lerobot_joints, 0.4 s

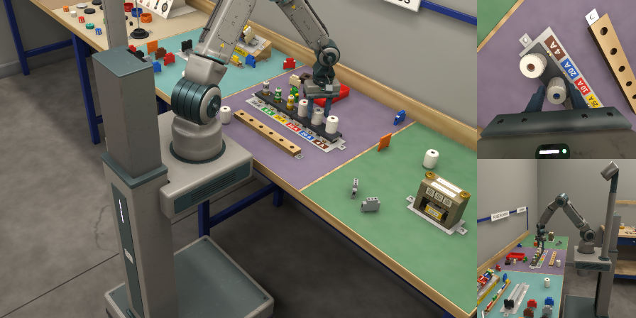R joints -18 35 -34 115 31 38 86, 508 -71 77, 0 0 -100, -85 53 -1, 47. Torso joints 531. Base. Camera -608 -948 968, 52 59 -62, 77 -64 3
{"j1.pos": -18.3, "j2.pos": 35.2, "j3.pos": -34.1, "j4.pos": 115.4, "j5.pos": 31.1, "j6.pos": 38.3, "j7.pos": 86.0, "grip.pos": 43, "t1.pos": 530.8, "forward.pos": 0.0, "left.pos": 0.0, "turn_left.pos": 0.0}

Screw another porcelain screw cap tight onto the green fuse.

{"j1.pos": -18.9, "j2.pos": 34.3, "j3.pos": -34.7, "j4.pos": 115.3, "j5.pos": 30.3, "j6.pos": 39.1, "j7.pos": 86.3, "grip.pos": 43, "t1.pos": 530.8, "forward.pos": 0.0, "left.pos": 0.0, "turn_left.pos": 0.0}
